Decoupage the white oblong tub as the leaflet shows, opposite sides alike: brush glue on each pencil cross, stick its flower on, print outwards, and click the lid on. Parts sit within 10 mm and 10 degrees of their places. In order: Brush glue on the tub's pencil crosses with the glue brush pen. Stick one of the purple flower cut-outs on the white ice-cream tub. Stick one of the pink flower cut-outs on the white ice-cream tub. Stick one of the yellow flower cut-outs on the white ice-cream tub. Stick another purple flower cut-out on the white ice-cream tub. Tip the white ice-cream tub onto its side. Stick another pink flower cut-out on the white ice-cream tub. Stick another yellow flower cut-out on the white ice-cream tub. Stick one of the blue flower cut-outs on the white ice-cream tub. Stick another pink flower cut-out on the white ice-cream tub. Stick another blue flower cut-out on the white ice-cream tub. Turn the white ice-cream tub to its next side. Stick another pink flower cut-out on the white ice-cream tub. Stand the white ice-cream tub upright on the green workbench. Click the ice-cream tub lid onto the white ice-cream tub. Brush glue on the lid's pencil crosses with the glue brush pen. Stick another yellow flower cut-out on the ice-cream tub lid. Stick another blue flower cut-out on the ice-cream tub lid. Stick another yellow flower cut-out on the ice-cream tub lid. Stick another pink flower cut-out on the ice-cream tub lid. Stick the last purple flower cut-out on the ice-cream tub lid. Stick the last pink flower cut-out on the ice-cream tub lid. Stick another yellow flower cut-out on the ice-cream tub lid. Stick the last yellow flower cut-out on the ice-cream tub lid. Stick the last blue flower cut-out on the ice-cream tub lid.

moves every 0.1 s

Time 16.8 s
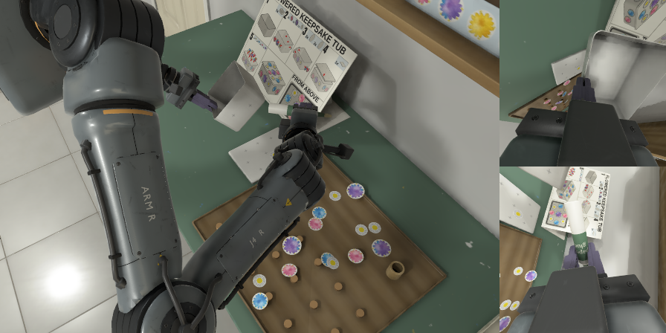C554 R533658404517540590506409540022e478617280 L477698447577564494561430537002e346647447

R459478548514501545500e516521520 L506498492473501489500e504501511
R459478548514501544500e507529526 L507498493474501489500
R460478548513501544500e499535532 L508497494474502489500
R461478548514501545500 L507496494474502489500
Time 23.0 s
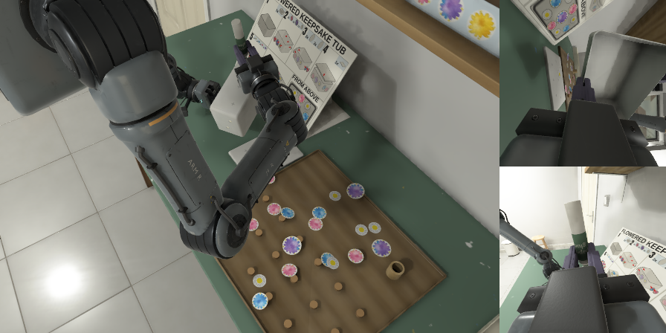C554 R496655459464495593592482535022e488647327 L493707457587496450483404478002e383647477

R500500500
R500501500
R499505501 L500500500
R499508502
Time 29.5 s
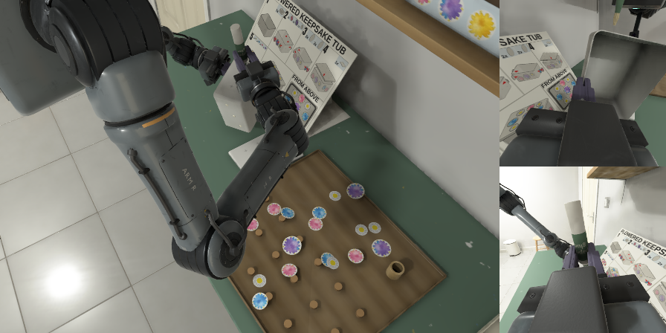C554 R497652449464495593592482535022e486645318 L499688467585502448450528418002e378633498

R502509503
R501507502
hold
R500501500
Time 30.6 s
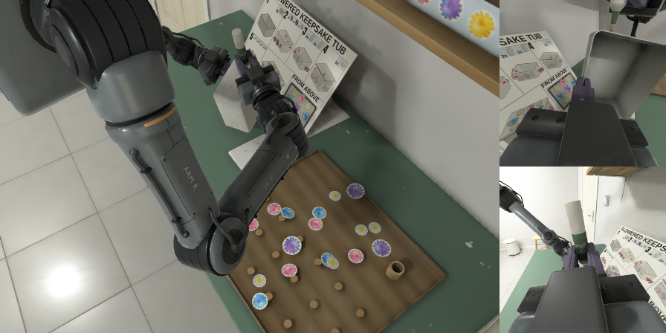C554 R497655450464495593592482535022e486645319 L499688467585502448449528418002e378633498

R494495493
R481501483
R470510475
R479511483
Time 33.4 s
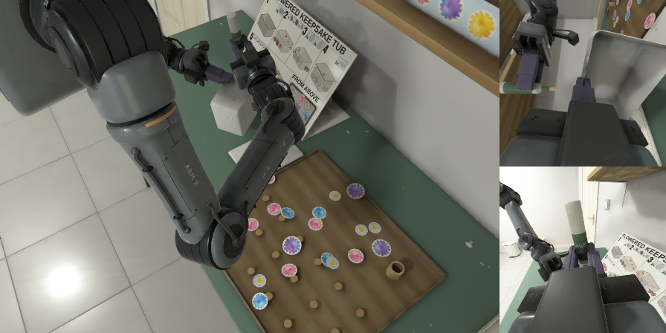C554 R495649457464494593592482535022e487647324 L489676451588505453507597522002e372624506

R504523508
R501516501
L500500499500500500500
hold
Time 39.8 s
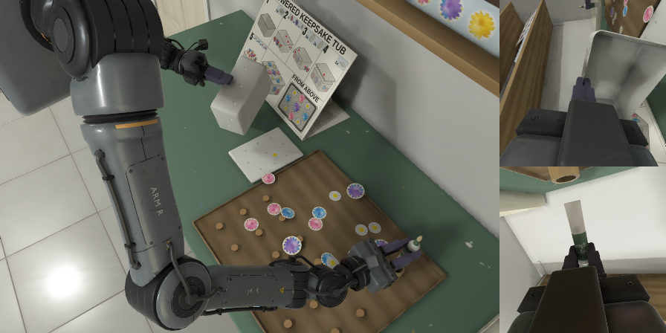C554 R590695339592506539461499592022e474637298 L489676450588505453509596527002e373624506

R500511500
hold
hold
hold
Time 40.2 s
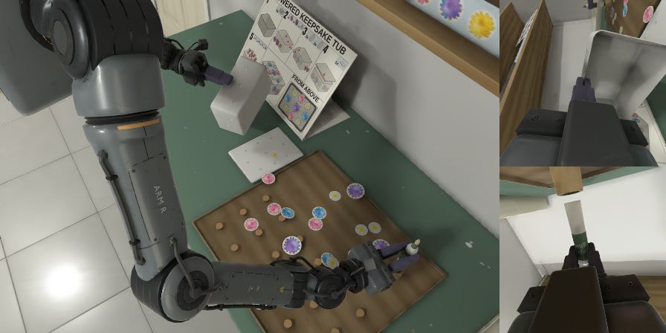C554 R590699338592505538462500592022e475638300 L489676450588505452509596527002e373624506

R500504500
R500508501
R500508501
R500507500
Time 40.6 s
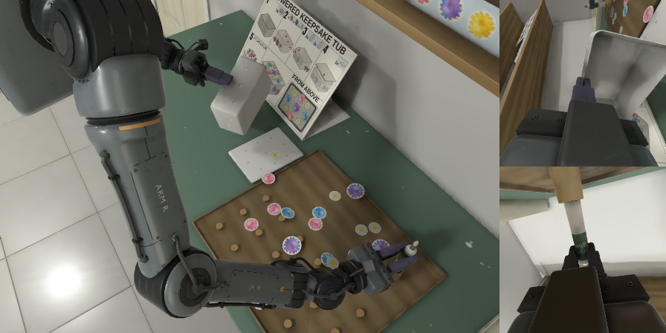C554 R590702339592505538462500592022e475640303 L489676450588505452509596527002e373624506

R500504500
hold
hold
R500510500
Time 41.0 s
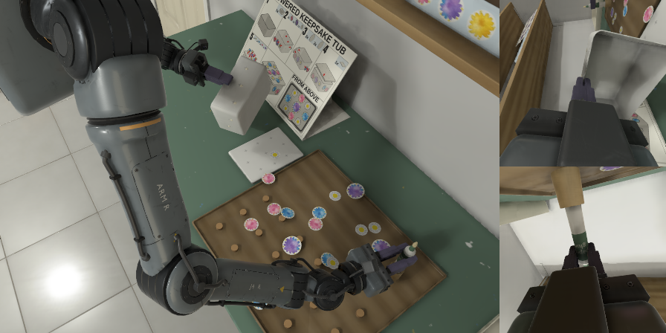C554 R590703339592505538462500592022e476640303 L489676450588505452509596527002e373624506

R500518500
R500518501
R500513500
R500507499
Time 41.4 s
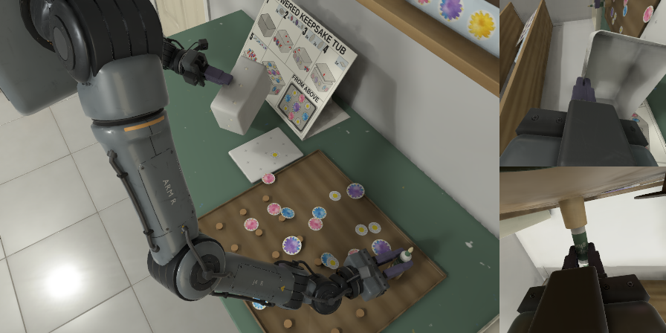C554 R590709339592505538462500592022e478643310 L489676450588505452509596527002e373624506

hold
hold
hold
hold
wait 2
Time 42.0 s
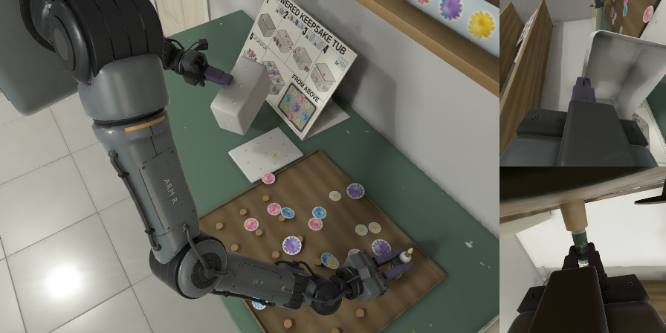C554 R590710338592505538462500592022e478644310 L489676450588505452509596527002e373624506

hold
hold
hold
hold
hold
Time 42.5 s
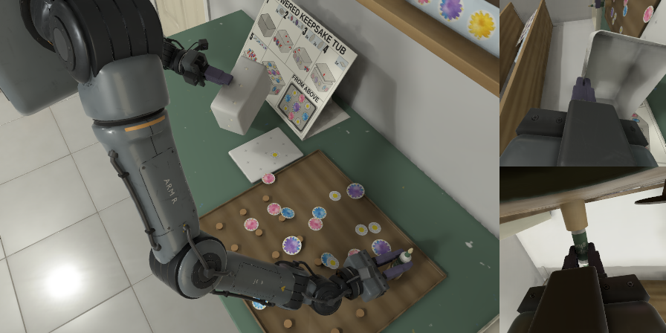C554 R590710338592505538462500592022e478644310 L489676450588505452510596527002e373624506

hold
hold
hold
hold
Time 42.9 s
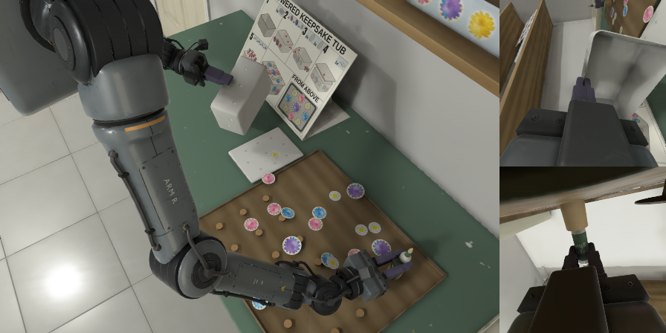C554 R590710338592505538462500592022e478644310 L489676450588505452510596527002e373624506

hold
hold
hold
hold
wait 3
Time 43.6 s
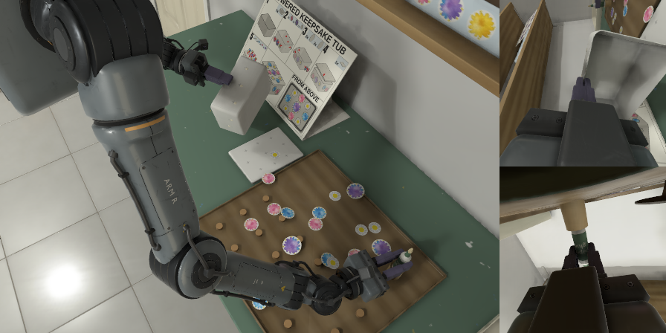C554 R590710338592505538462500592022e478644310 L489676450588505452509596527002e373624506

hold
hold
hold
hold
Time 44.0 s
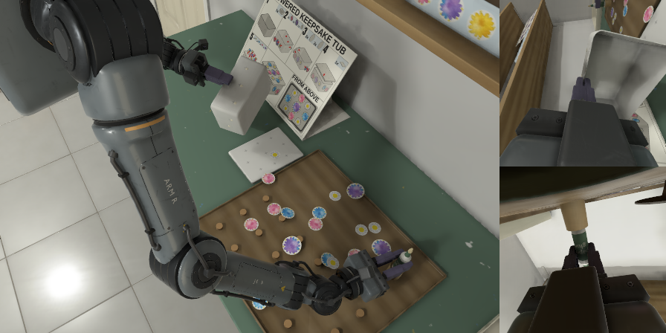C554 R590710338592505538462500592022e478644310 L489676450588505452510596527002e373624506

hold
hold
hold
hold
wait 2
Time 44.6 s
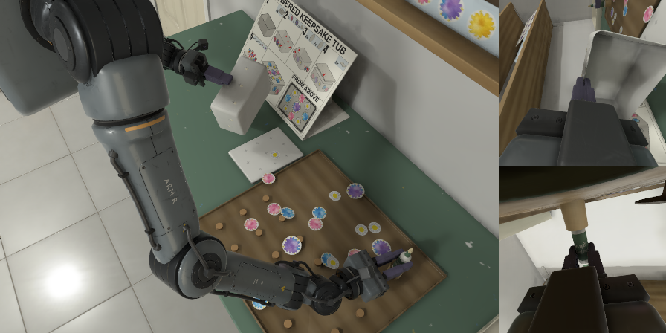C554 R590710338592505538462500592022e478644310 L489676450588505452510596527002e373624506

hold
hold
hold
hold
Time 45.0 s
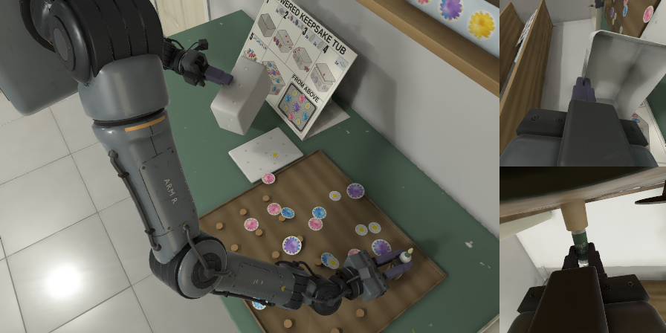C554 R590710338592505538462500592022e478644310 L489676450588505452510596527002e373624506

hold
hold
hold
hold
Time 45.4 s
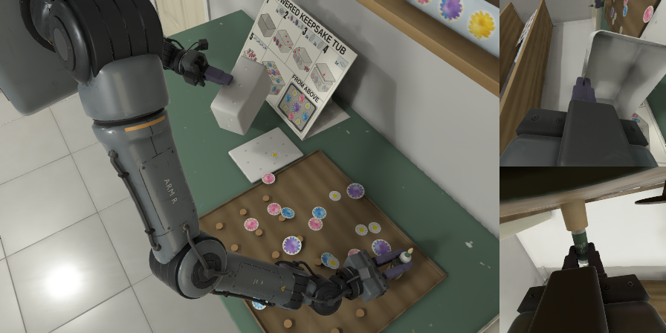C554 R590710338592505538462500592022e478644310 L489676450588505452509596527002e373624506

hold
hold
hold
hold
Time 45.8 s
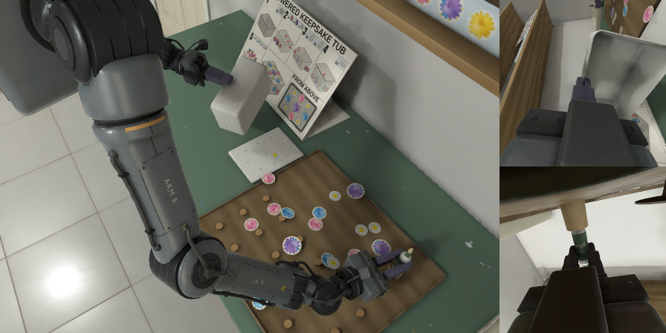C554 R590710338592505538462500592022e478644310 L489676450588505452510596527002e373624506

hold
hold
hold
hold
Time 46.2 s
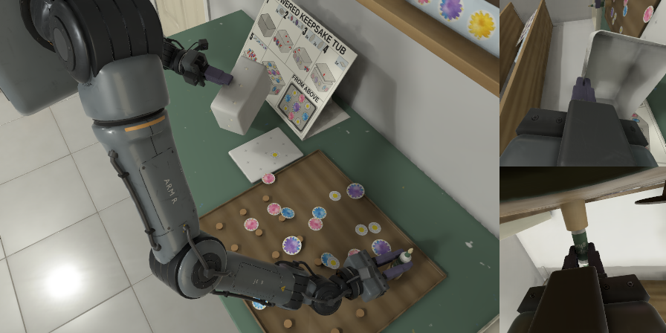C554 R590710338592505538462500592022e478644310 L489676450588505452510596527002e373624506

hold
hold
hold
hold
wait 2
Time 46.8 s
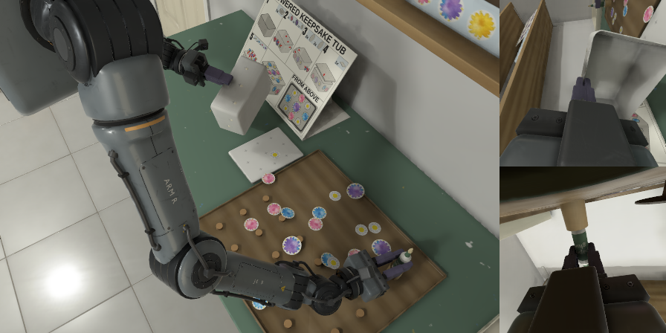C554 R590710338592505538462500592022e478644310 L489676450588505452510596527002e373624506

hold
hold
hold
hold
hold
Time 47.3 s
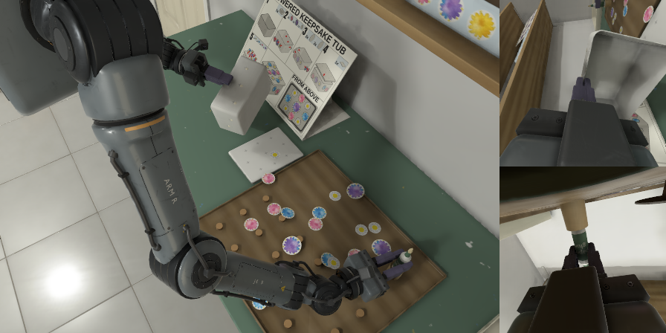C554 R590710338592505538462500592022e478644310 L489676450588505452510596527002e373624506

hold
hold
hold
hold
hold
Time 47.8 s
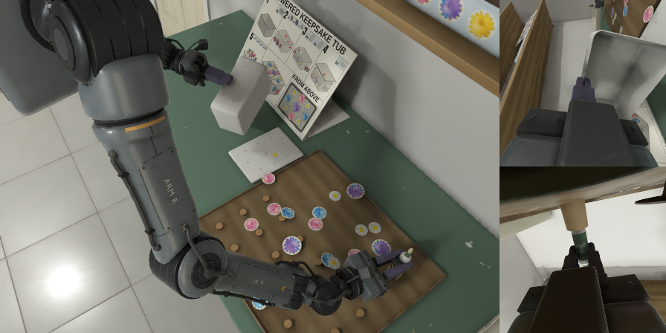C554 R590710338592505538462500592022e478644310 L489676450588505452510596527002e373624506

hold
hold
hold
hold
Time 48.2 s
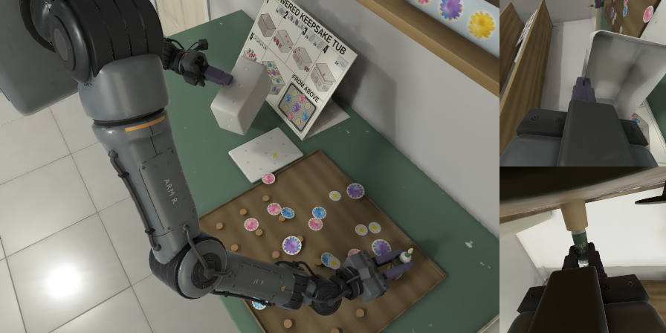C554 R590710338592505538462500592022e478644310 L489676450588505452510596527002e373624506

hold
hold
hold
hold
